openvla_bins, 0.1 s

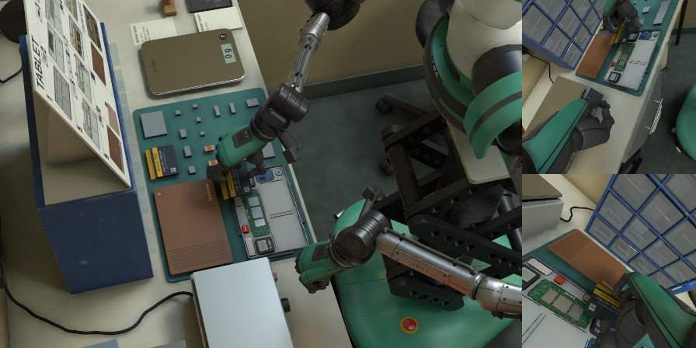R -48 11 1625, -1 58 82, -97 19 -15, 28, tips 17 18 107, 16 77 108, 6 45 63, -10 42 56, -22 42 51. L 126 196 1455, 25 63 73, 91 10 -39, 0, tips 32 -78 94, 29 -109 121, 5 -41 64, -10 -38 59, -22 -37 55. Base. Camera 1370, 1 -58 -82

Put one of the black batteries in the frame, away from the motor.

141 139 121 128 128 128 35 128 128 128 128 128 128 128 128 128 128 128 128 128 128 128 130 136 122 127 131 127 0 128 128 128 128 128 128 128 128 128 128 128 128 128 128 128 128 128 128
